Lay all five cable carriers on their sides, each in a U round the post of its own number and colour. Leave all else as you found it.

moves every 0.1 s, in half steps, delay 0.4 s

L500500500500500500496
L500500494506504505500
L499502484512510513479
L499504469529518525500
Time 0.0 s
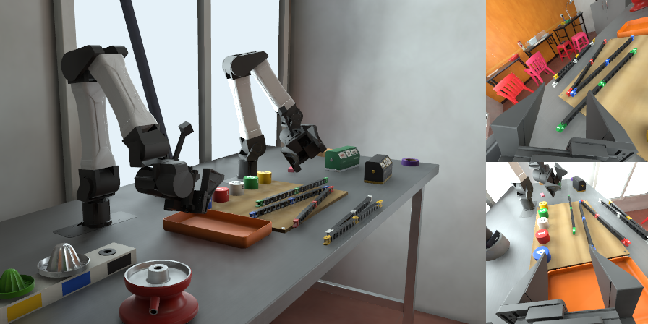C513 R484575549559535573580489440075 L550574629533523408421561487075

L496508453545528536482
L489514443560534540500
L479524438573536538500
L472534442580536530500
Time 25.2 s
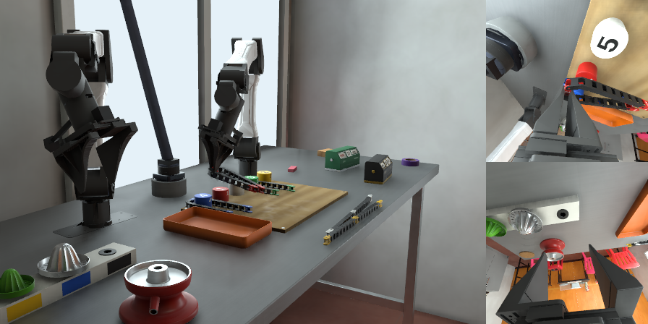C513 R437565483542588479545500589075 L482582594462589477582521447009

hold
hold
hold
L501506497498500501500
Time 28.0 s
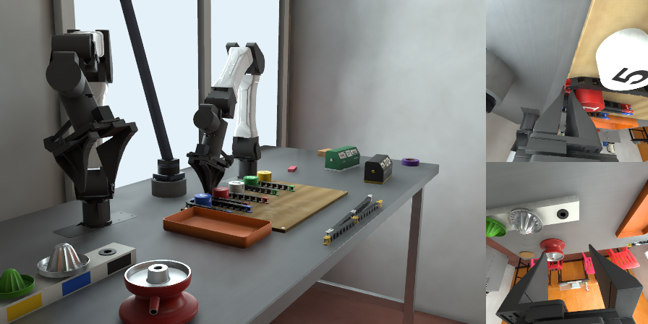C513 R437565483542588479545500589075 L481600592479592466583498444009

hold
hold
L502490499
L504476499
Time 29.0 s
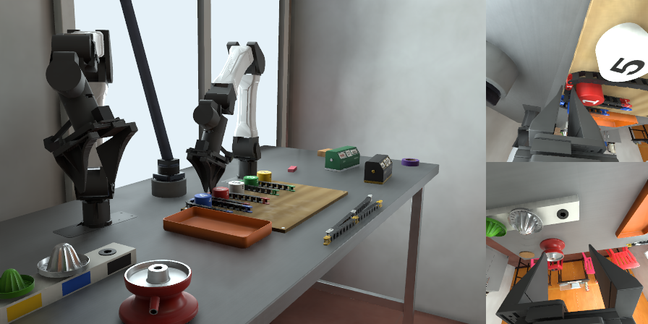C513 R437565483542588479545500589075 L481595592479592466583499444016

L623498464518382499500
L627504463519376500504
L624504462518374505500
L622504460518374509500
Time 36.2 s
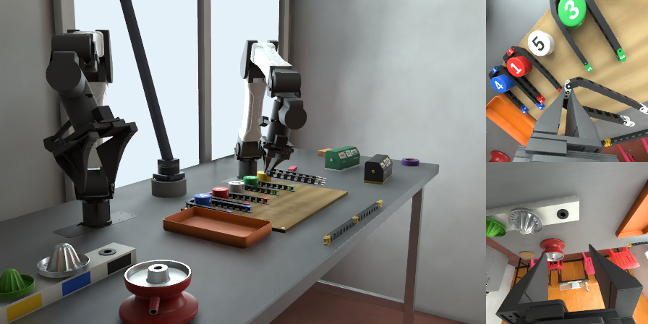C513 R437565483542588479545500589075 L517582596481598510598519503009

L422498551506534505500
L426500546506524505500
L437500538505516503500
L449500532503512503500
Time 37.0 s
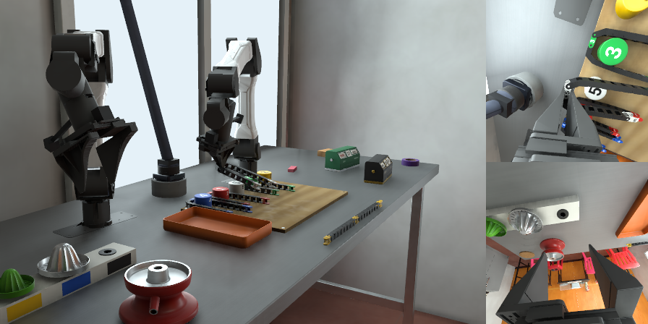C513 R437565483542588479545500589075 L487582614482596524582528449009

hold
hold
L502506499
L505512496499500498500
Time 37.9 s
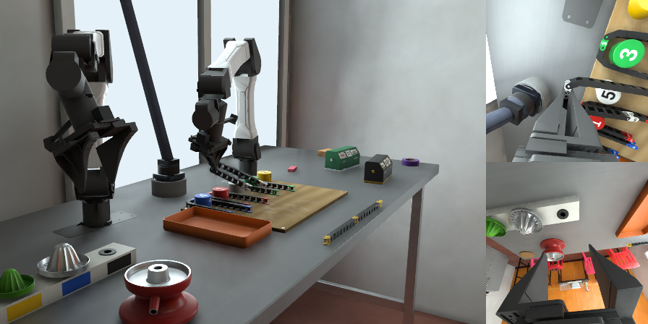C513 R437565483542588479545500589075 L484583616483595525580529447009

L527524485493502490500
L523524487492502488500
L520524490491502486500
L515528493491500486500
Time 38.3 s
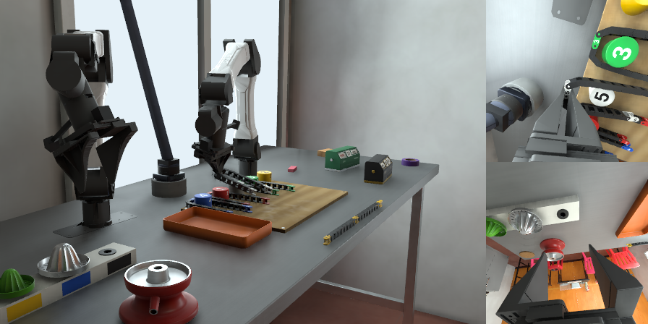C513 R437565483542588479545500589075 L487587614487596523581524446009

L509530495491500486500
L503530497491500486500
L500530500491500486500
L501524502495500489500
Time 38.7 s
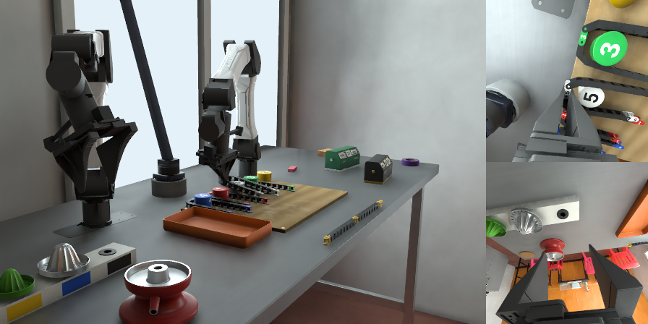C513 R437565483542588479545500589075 L491592612494598518582515444009

L501518502496500493500
hold
L496506501
hold
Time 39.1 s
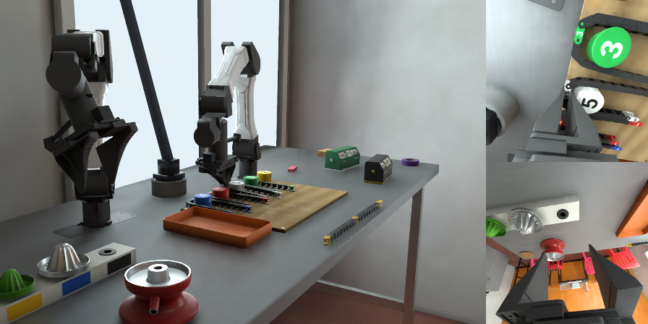C513 R437565483542588479545500589075 L492597611503599512583505444009

hold
L498506501500500500510
L498506501500500500507
hold
hold
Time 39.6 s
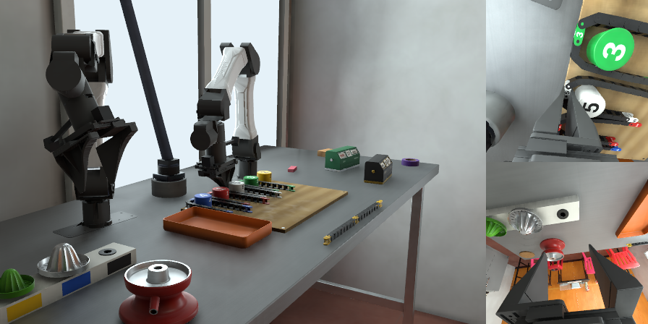C513 R437565483542588479545500589075 L493599611506599510582501443009

hold
hold
L501492497
L501478497
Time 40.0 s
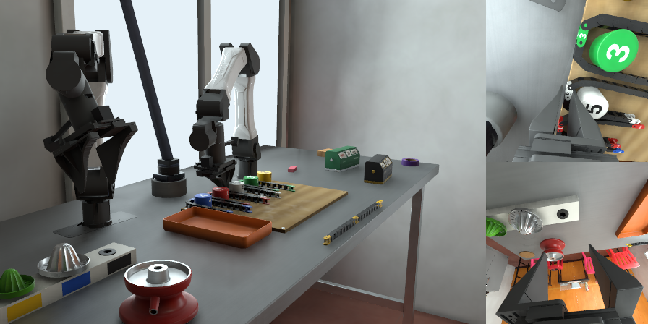C513 R437565483542588479545500589075 L492599612506599511582501443016

L503456495
L506440492498500501503
L525440480496500499500
L549452462493500498504
L574468442489502499500
L590480424487502500503
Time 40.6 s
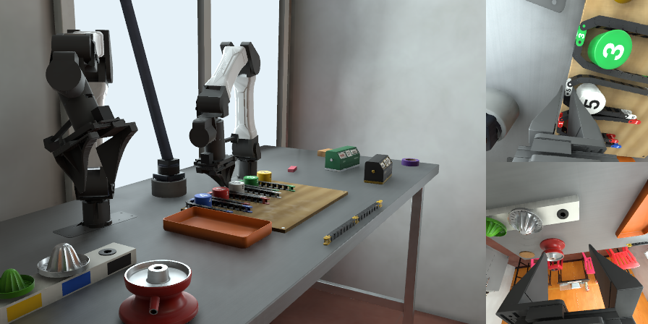C513 R437565483542588479545500589075 L492596612506599511582501443016

L602492418487504500500
L608498416487502500504
L610500416485502500500
L609502414485502498500
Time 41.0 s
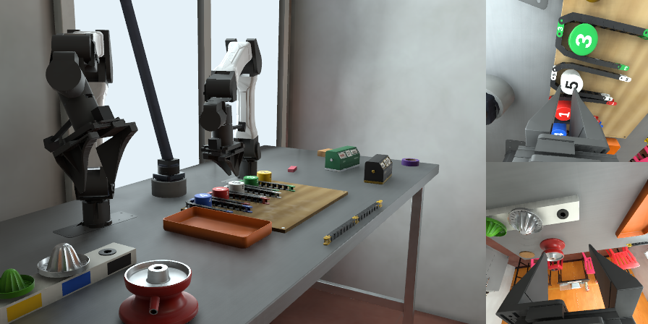C513 R437565483542588479545500589075 L500586605506600506582499443022

L608504414485504498500
L605508413485504498500
L607510413485504500500
L606512411485502500500
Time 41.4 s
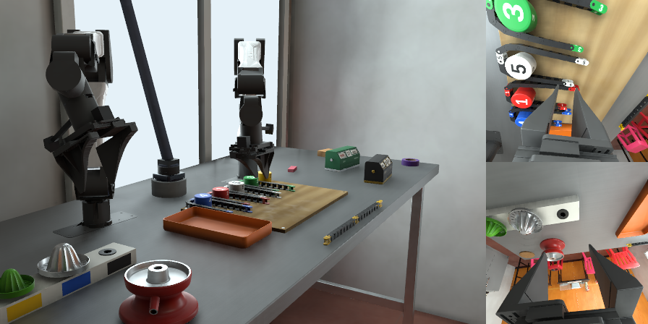C513 R437565483542588479545500589075 L519585589506600497582494443029

L606512411485502500500
L605514413485502500500
L604516418485502500500
L598518424487502500500
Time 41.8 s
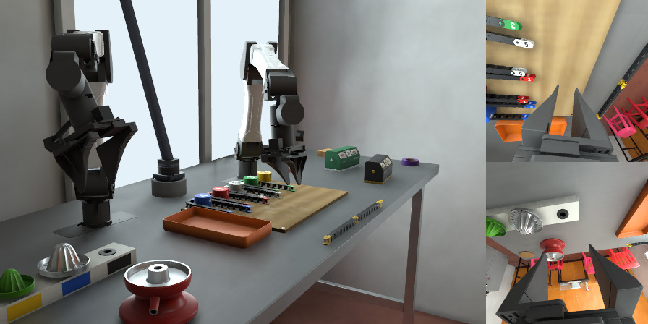C513 R437565483542588479545500589075 L539587573506599487581488442029

L578516440489502499500
L555512460492502500500
L531506478
hold
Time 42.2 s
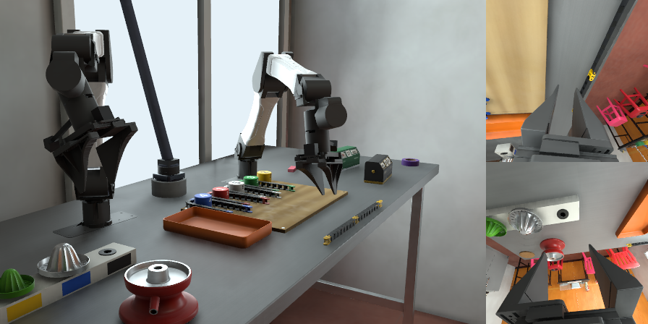C513 R437565483542588479545500589075 L559589556506597478580482443029

hold
hold
L497512499
L499520498500502500500
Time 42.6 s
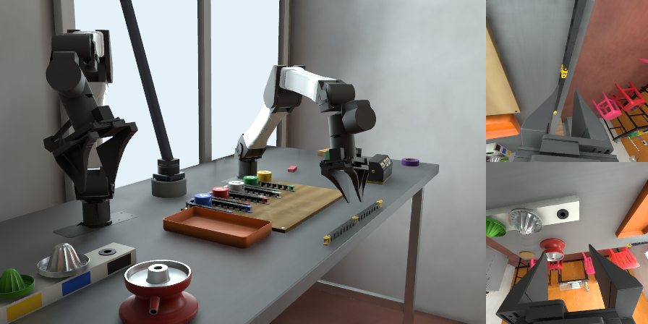C513 R437565483542588479545500589075 L570591548506596472580479443029

L500532500
L497540499500504500500
L499542498
L501536497
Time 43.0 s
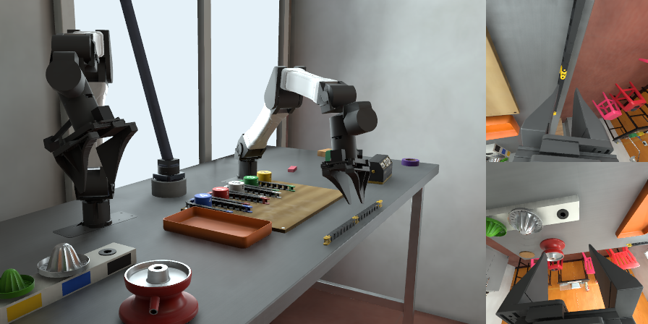C513 R437565483542588479545500589075 L570591547506596472580479443029

L499528498
L497522499
hold
L500508500
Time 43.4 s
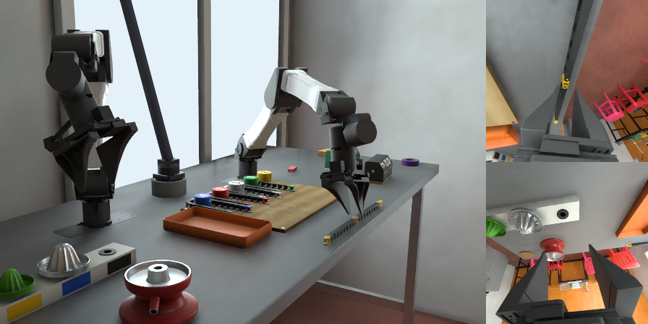C513 R437565483542588479545500589075 L571598547506596472579479442029

L499504498500500500471
L497504499
hold
hold
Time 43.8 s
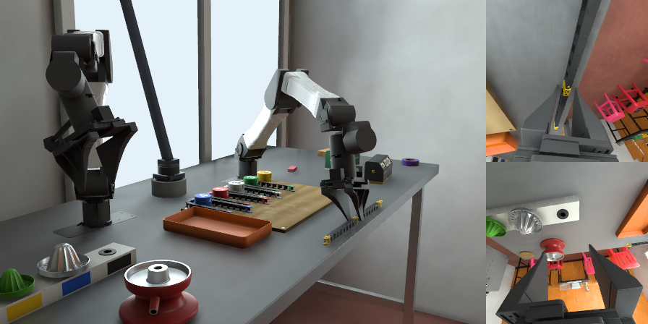C513 R437565483542588479545500589075 L571602547506596472579479442029

hold
hold
L498496501
L497488503501498502500
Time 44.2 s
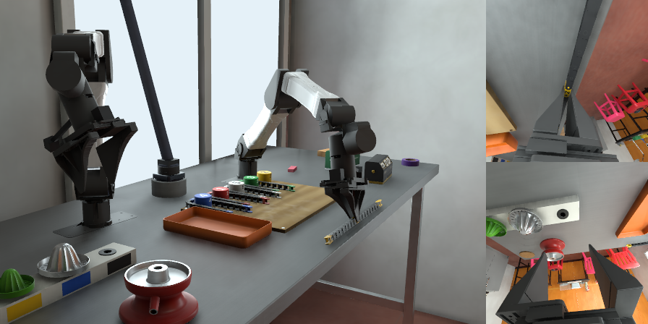C513 R437565483542588479545500589075 L570602547506596472579479442009

L491476513504496505500
L483460520505492509500
L469448535507486515500
L456440547508478520500
L446442563510466524500
L437446574510456526500
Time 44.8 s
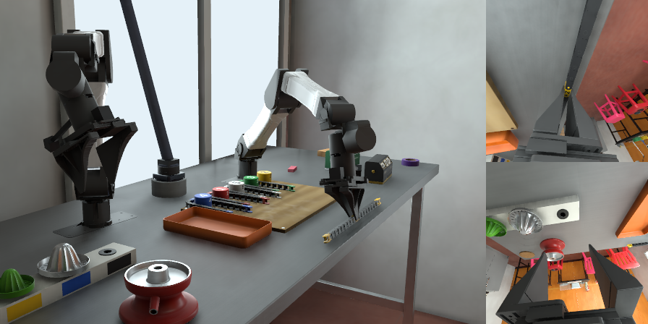C513 R437565483542588479545500589075 L570600548505596473580480443009

L432456584508446525500
L427464589507440523500
L426474594504434520500
L426480594503430516500
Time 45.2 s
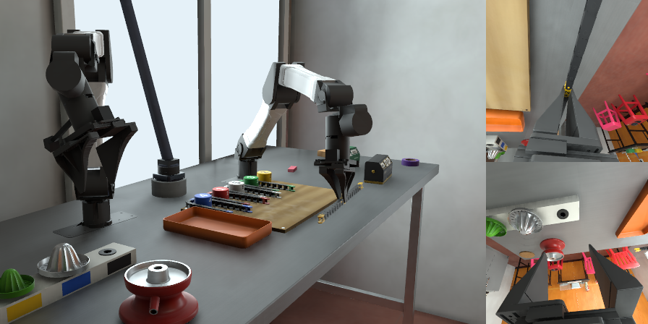C513 R437565483542588479545500589075 L563591557497598479588493454009

L426486592502430512500
L425490590502430512500
L426494594499428511500
L425498594500430508500
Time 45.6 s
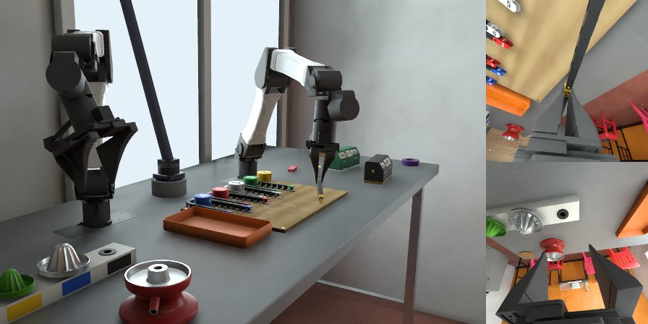C513 R437565483542588479545500589075 L550584573490597480599508490009

L426500592500434508500
L428502591500438508500
L432504584500446508500
L439506580498454507500
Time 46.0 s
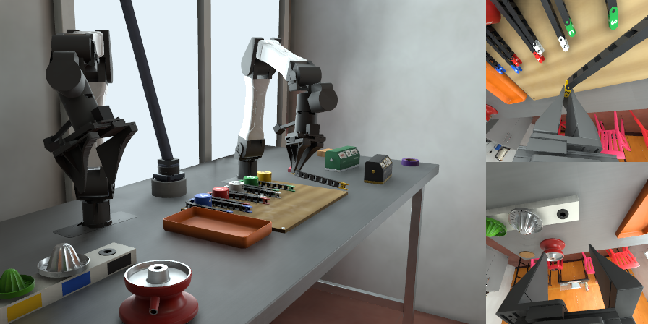C513 R437565483542588479545500589075 L536582590492597476592516535009

L446504569497466503500
L454502560496476501500
L461502550496484499500
L468504539497488499500
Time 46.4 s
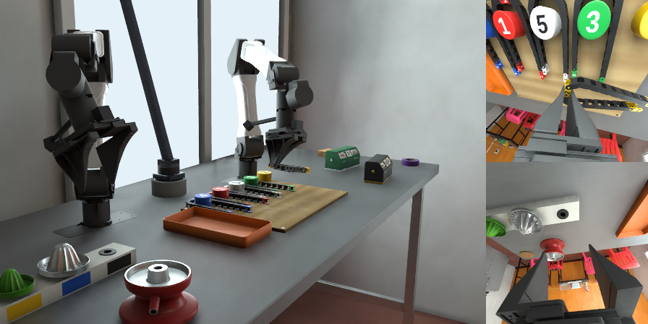C513 R437565483542588479545500589075 L522582606498596474571520568009

L475504529497494499500
L483502520499496496500
L490502516499498496500
L495500510499498496500
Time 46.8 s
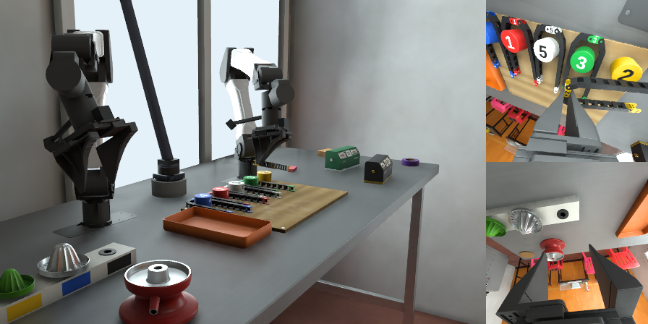C513 R437565483542588479545500589075 L513582618501595470557524578009

hold
L499500503
hold
hold
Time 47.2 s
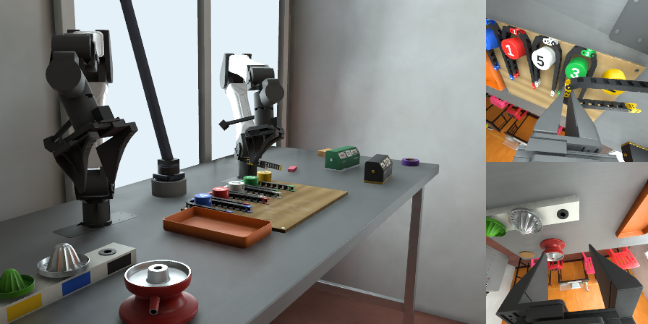C513 R437565483542588479545500589075 L510583622504595469555524580009

L499506504
L499510509503500501500
L500516513504500501500
L501518516504500501500
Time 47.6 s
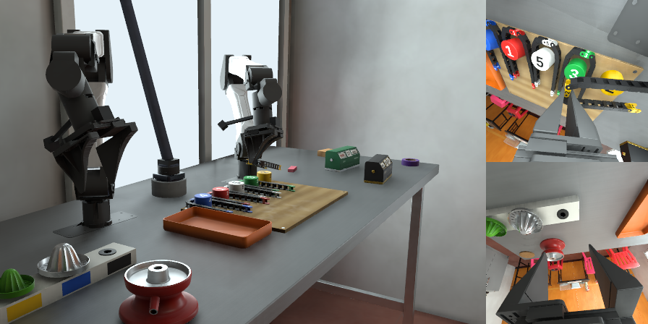C513 R437565483542588479545500589075 L509583622504595468555524580009

L504520520506500500500
L508520520508500498500
L511520522507502496500
L511520524507502496500
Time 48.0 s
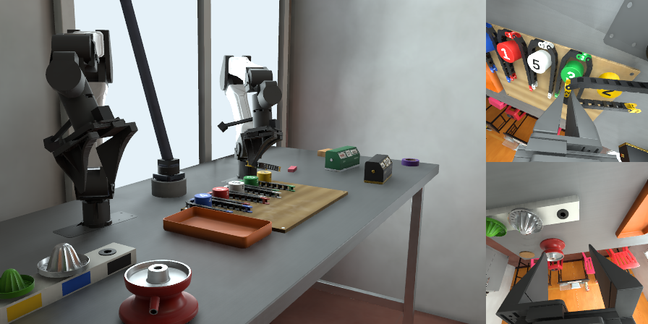C513 R437565483542588479545500589075 L509585624504595470555523580009

L513518523509502495500
L513516523510500493500
L512512519508500493500
L509510516507500496500
